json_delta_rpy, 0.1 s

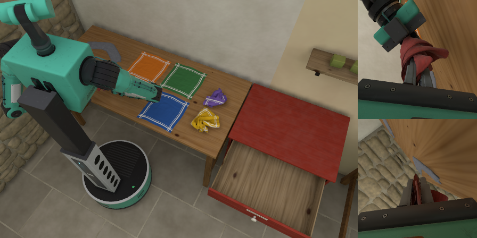R 438 118 886, 35 88 -32, -48 -12 -87, 13. L 381 129 924, 81 -47 -37, -5 56 -82, 6. Base. Camera -537 -849 2385, 48 20 -85, 34 -94 -4

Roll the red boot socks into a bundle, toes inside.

{"right": {"grip": 0.09}, "left": {"position": {"x": -0.3, "y": 0.3, "z": 0.8}, "rotation": {"roll": -0.3, "pitch": 0.1, "yaw": -0.1}, "grip": 0.11}}
